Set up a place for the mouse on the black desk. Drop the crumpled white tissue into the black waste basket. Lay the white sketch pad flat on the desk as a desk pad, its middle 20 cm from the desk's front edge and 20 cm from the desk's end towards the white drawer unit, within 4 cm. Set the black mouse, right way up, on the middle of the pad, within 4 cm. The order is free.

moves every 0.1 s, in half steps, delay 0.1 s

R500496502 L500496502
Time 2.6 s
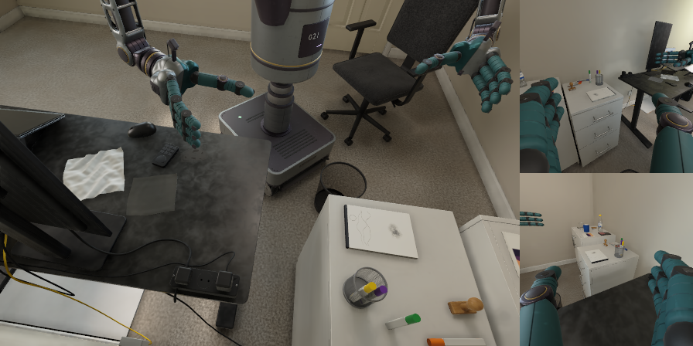C554 R478628398580516442442496419202t500381732i537616735m500616735r463616735e417504464 L669624437439507421421500561202t500620732i537383734m500383734r463383734e702528568

Rr500504499
Rr500517493
R501496504r500528487 L501498504
Rr500537478
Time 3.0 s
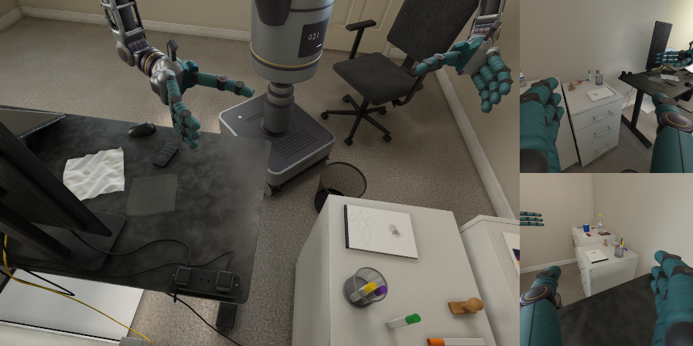C554 R478628398580516442442496419202t500381732i537616735m500616735r463627731e417503464 L669624437439508421421499561202t500620732i537383734m500383734r463383734e701527567

Rr500527482
Rr500519486
Rr500510492
hold
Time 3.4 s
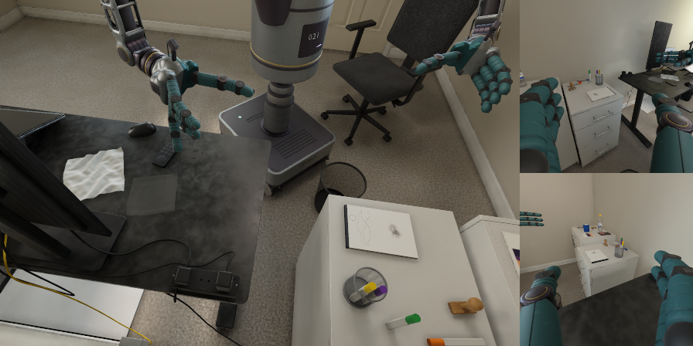C554 R478628398580516442442496419202t500380732i537616735m500616735r463661710e417503464 L669624437439508421421499561202t500620732i537383734m500383734r463383734e702528568

Rt500501500
R488500502502504502500t500506500i500494500m500494500
R469508500509510502500t500511500i500489500m500489500
R451514499515516503500t500511500i500489500m500489500
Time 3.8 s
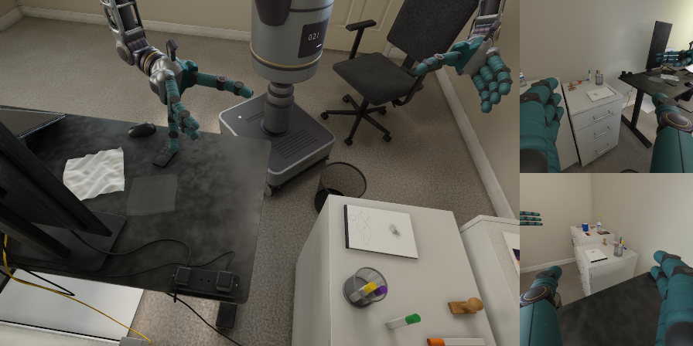C554 R476628398578518440440497420199t500385732i537612735m500612735r463664707e417503464 L669624437439508421421499561202t500620732i537383734m500383734r463383734e702528567

R438518497519522505500t500509499i500489499m500489499
R430522497521526506500t500507499i500489499m500489499
R426524495523526506500t500506500i500489500m500489500
R424524494523526506500t500507500i500488500m500488500
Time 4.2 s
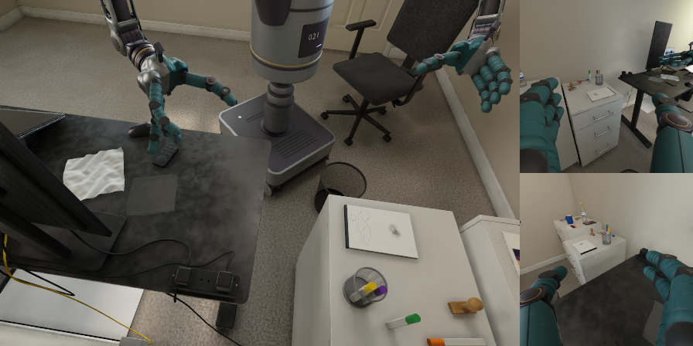C554 R462634396567529432428506431172t500396732i537596734m500597734r463663707e417499467 L669624437439508421421499561202t500620732i537383734m500383734r463383734e702528568

R421524492524528508500t500508500i500487500m500487500
R424524494524528508500t500508500i500489500m500489500
R424524494524528508500t500509500i500495500m500495500
R423524492524528508500t500509500i500497500m500497500
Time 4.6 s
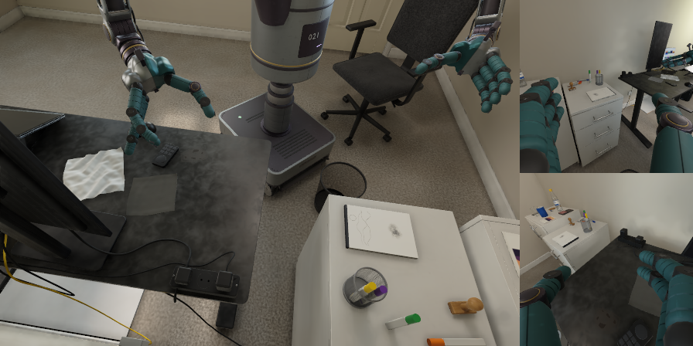C554 R444641394552544427416515449149t500405732i537583734m500583734r463663707e418494469 L669624437439508421421499561202t500620732i537383734m500383734r463383734e702528567

R423526492524528510500t500510500
R423526492526528509500t500501500i500496500m500496500
R421524492526528509500t500510501i500489501m500489501r500497503
R423522490524528510500t500503499i500499500m500499500r500501499
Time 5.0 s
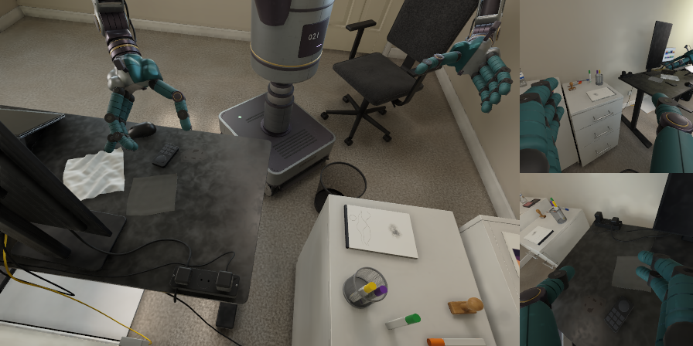C554 R427648393536559428407520470139t500412732i537580734m500580734r463663707e422489468 L669624437439508421421499561202t500620732i537383734m500383734r463383734e702528567

R423524490524528510500t500508500i500497500m500497500r500499500
R423524490526528509500t500500499i500505500m500505500r500502498
R423524490526528509500i500504500m500504500
R423524488524528510500
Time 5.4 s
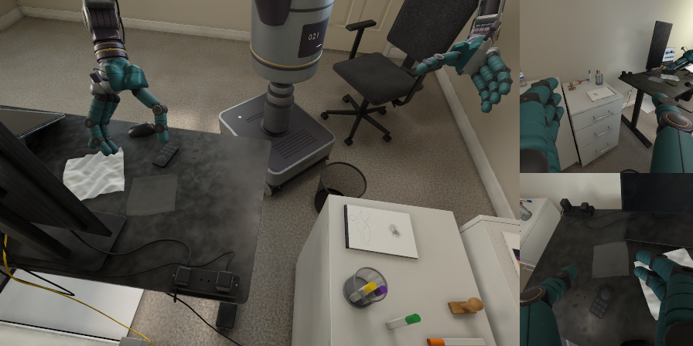C554 R410654391520573434402520493131t500418732i537578735m500578735r463663707e425486466 L669624437439508421421499561202t500620732i537383734m500383734r463383734e702528568

R421524488524528510500e515500483
R423524488526528509500
R423524488526528509500
R424524486524526510500
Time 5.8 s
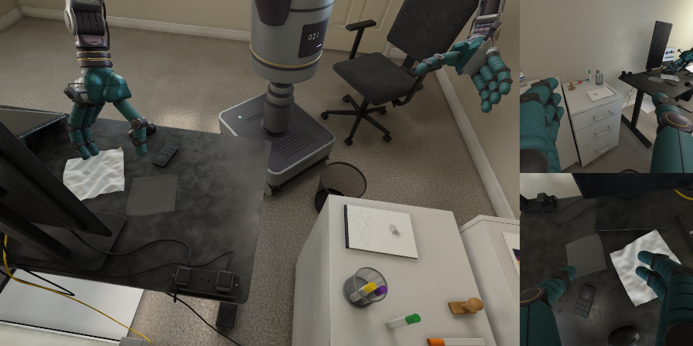C554 R392661389505585447403516516135t500417732i537580735m500580735r463664707e428487462 L669624437439508421421499561202t500620732i537383734m500383734r463383734e702528568

R424522488522526510500
R428522487522524510500
R428522487522524510500
R434522486522522510500
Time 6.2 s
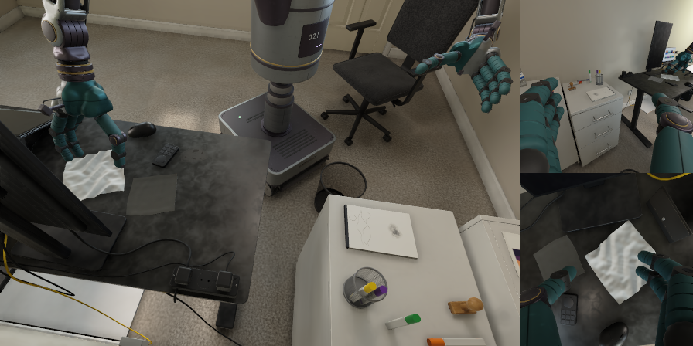C554 R376668387494592462407509535135t500417732i537580735m500580735r463664707e433493453 L669624437439508421421499561202t500620732i537383734m500383734r463383734e702527568

R443518488518520511500
R460510491512514510500
R481502495506506509500
hold
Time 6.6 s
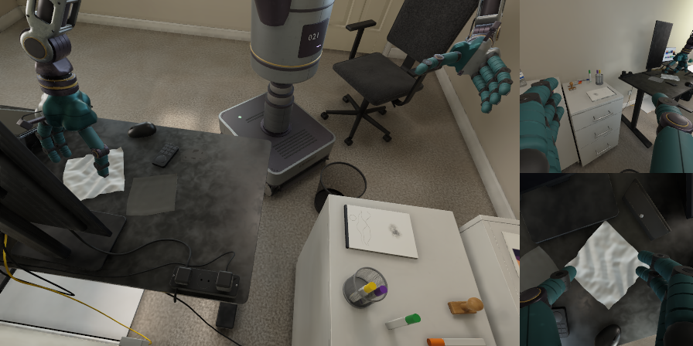C554 R365672385488596474412502547135t500417732i537580735m500580735r463664707e442504439 L669624437439508421421499561202t500620732i537383734m500383734r463383734e702527568

R502496502 L501496504
R502496502500500502500
R500496502
hold
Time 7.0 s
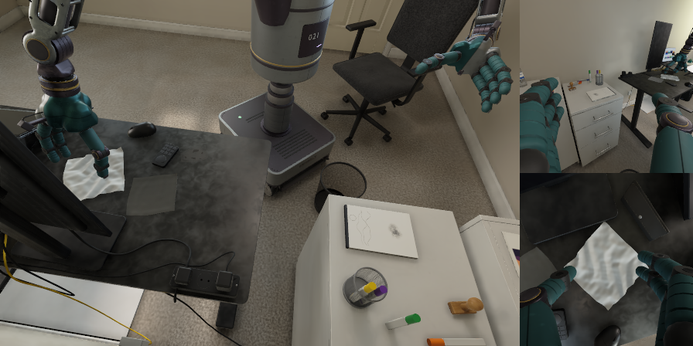C554 R365672385485596475412499548135t500417732i537580735m500580735r463664707e444504438 L669624437439508421421499561202t500620732i537383734m500383734r463383734e702527568

R500506502
R500526502
R502544502
R502554502
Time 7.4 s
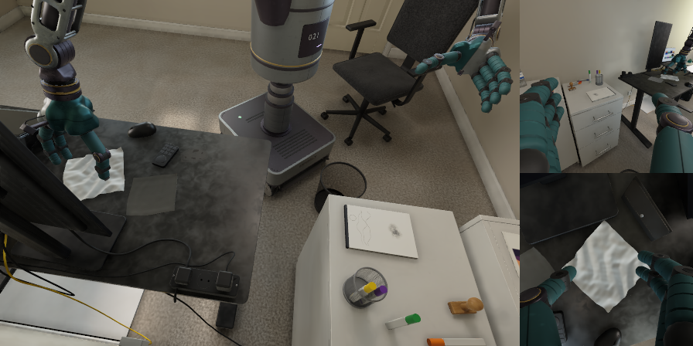C554 R365676385485596475412499548135t500417732i537580735m500580735r463664707e444507437 L669624437439508421421499561202t500620732i537383734m500383734r463383734e702527568

R502550500
R503540504
R501524504
hold
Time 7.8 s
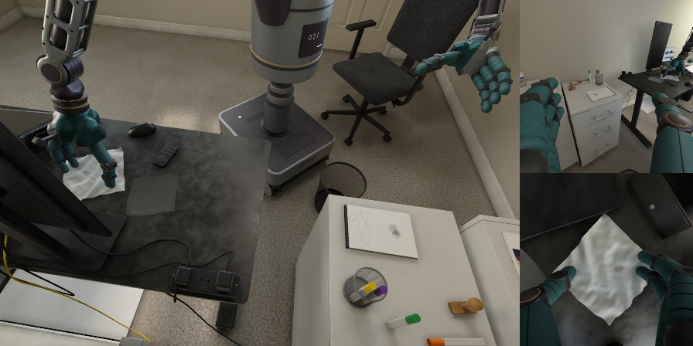C554 R365686385486596475412499547135t500416731i537580735m500580734r463664707e441515436 L669624437439508421421499561202t500620732i537383734m500383734r463383734e702527568

hold
Rt500501501
hold
Rt500508500i500495500m500495500
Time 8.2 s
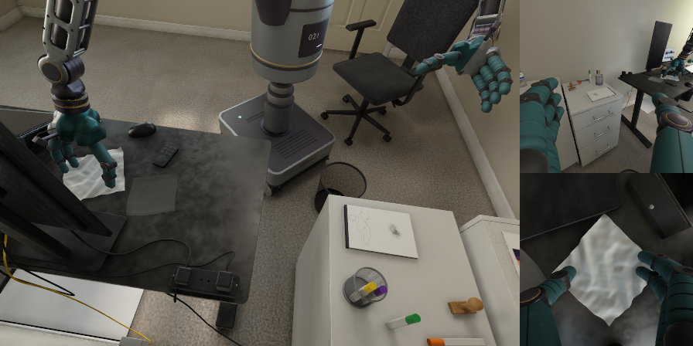C554 R365686385485596475412499547136t500416732i537580735m500580734r463664707e440515436 L669624437439507421421499561202t500620732i537383734m500383734r463383734e702528568

Rt500514500i500490500m500489500
Rt500513500i500488500m500487500
Rt500511501i500488500m500487501
Rt500509501i500488500m500487501
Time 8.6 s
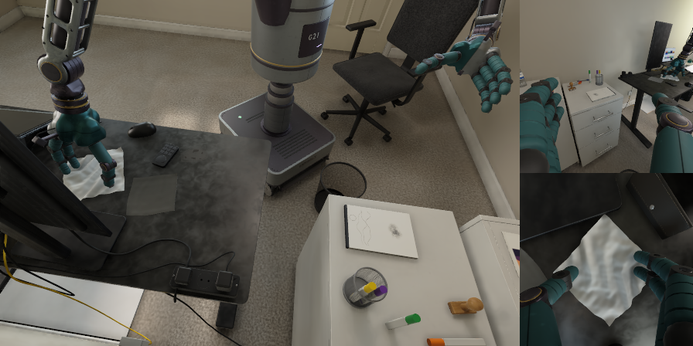C554 R365686384486596474412499547123t500423731i537570735m500574734r463664707e440515437 L669624437439507421421499561202t500620732i537383734m500383734r463383734e702527568

Ri500488500m500487501
Rt500509500i500488500m500488500
R503510504t500511500i500488500m500488500
Rt500512500i500488500m500488500
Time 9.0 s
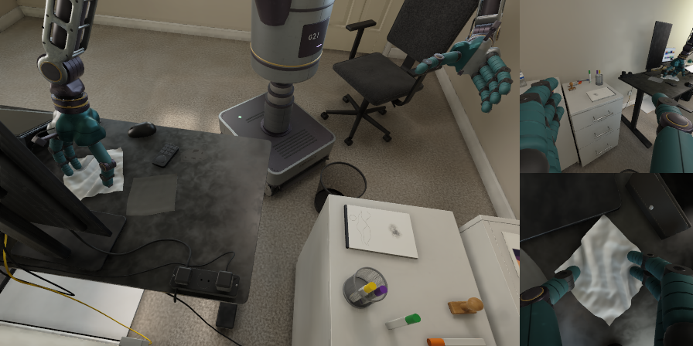C554 R365686384485596474412499547112t500425732i537557735m500566735r463664707e440515437 L669624437439507421421499561202t500620732i537383734m500383734r463383734e702527568

Rt500512500i500488500m500488500
Rt500512500i500488500m500488500
Rt500512500i500495500m500488500
Rt500512500i500495500m500488500
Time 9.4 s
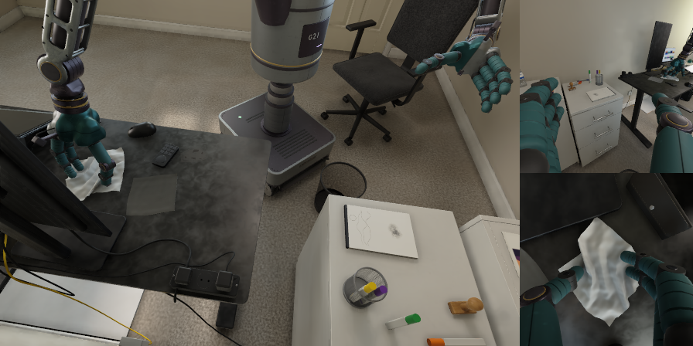C554 R365686384486596474412500547092t500434732i537541735m500555734r463664707e440515437 L669624437439507421421499561202t500620732i537383734m500383734r463383734e702527568

Rt500512500m500488500
Rt500512500m500488500
Rt500512500m500490500
Rt500512500m500496500
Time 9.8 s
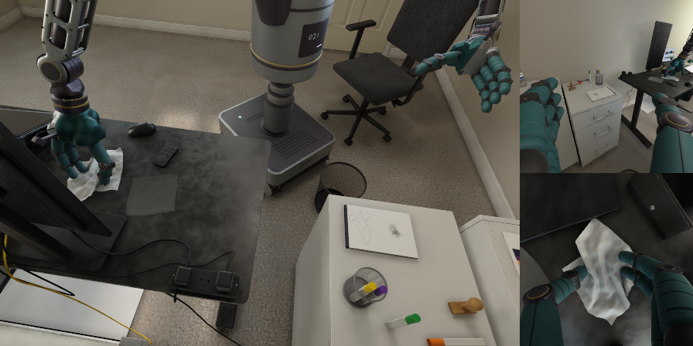C554 R365685384486596474412500547075t500442732i537538735m500545734r463664707e440515437 L669624437439507421421499561202t500620732i537383734m500383734r463383734e702527568

Rt500513500m500496501
Rt500513500
Rt500504499i500496499m500497500
Rt500515496i500486497m500488497r500494505
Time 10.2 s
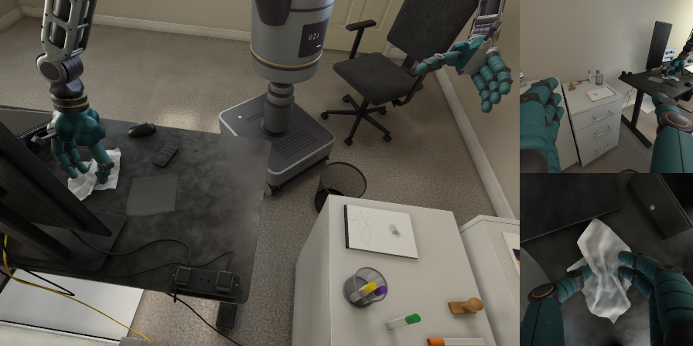C554 R365685384486596474412500547059t500452732i537538735m500539735r463664707e439515437 L669624437439507421421499561202t500620732i537383734m500383734r463383734e702527568

Rt500525492i500478494m500479494r500490508
Rt500527492i500479494m500479494r500490508
Rt500520495m500487497r500490508
Rt500507500i500495500m500495500r500490507
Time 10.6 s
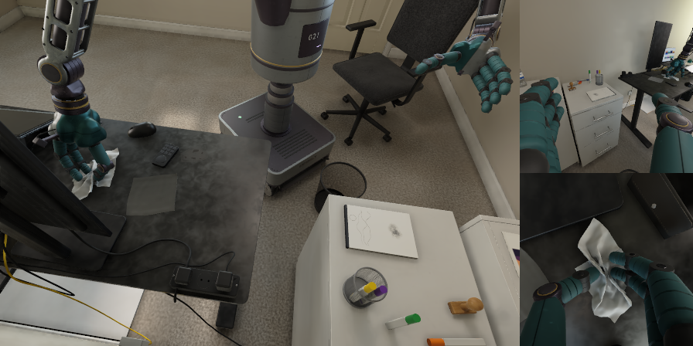C554 R365687384486596474412500547017t500474725i537516729m500519729r463654715e439516437 L669624437439508421421499561202t500620732i537383734m500383734r463383734e702527568

Rt500498504i500500503m500501503r500489507
Rt500493505i500504504m500504504r500489507
Ri500502503m500503503r500489507
Rt500504500i500494499m500495499r500489506
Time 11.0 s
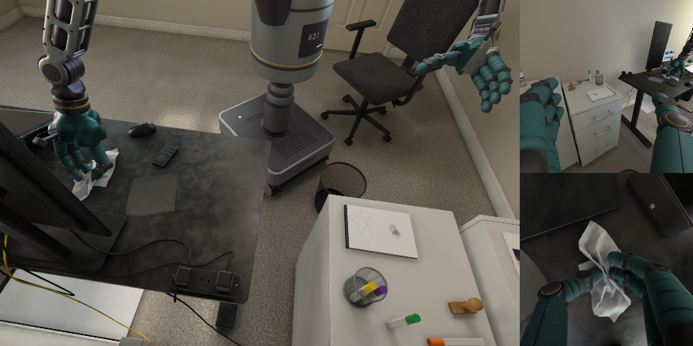C554 R365686385486596475412499547013t500477727i537515731m500518731r463643722e440516437 L669624437439508421421499561202t500620732i537383734m500383734r463383734e702527568

Rt500514496i500485495m500486496
Rt500518494i500483494m500484495r500492504
Rt500516494i500487495m500487495r500491504
Rt500514495i500491497m500487496r500491505
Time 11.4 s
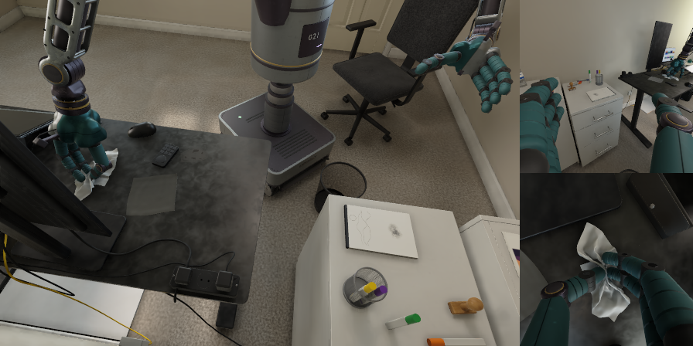C554 R365687385485596475412498547000t500483726i537501727m500512730r463635727e440516436 L669624437439508421421499561202t500620732i537383734m500383734r463383734e702527568

Rt500514495i500495499m500486495r500491504
R502502502498500498500t500514495i500497500m500485495r500492504
Rt500515494i500497500m500484494
R502504502t500515494m500483494
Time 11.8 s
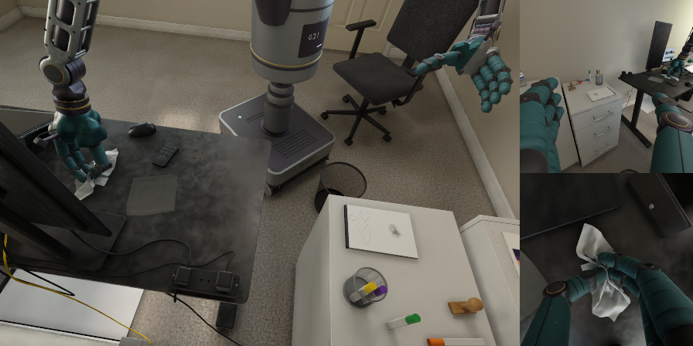C554 R365686385484596476412497547000t500485727i537495726m500512731r463631729e441515436 L669624437439508421421499561202t500620732i537383734m500383734r463383734e702527568

Rt500516494i500497500m500482494
R502496502t500516493r500494503
R502474502t500517493i500498500m500481493
R504446501t500517492i500497499m500479492
